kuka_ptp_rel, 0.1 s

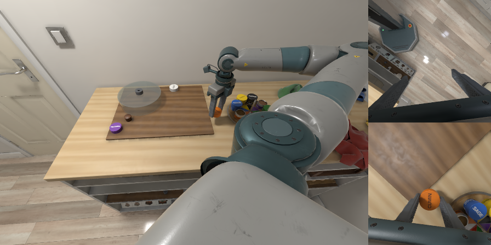R joints 80 107 -87 131 -92 83 33, 301 -552 82, 0 1 -100, -16 -99 -1, 56. L joints -1 116 14 129 118 -83 41, 378 422 273, 0 0 -100, 0 100 0, 128. Torso joints 729. Base. Head -51 49. Camera 102 -61 572, 42 -51 -75, -77 -64 0

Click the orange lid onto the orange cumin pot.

R: PTP_REL {A1 0.52, A2 2.46, A3 -0.68, A4 -1.55, A5 0.32, A6 -0.13, A7 -4.06}
R: GRIP(46.1)
L: PTP_REL {A1 -0.06, A2 -0.02, A3 -0.02, A4 0.04, A5 -0.07, A6 0.06, A7 0.03}
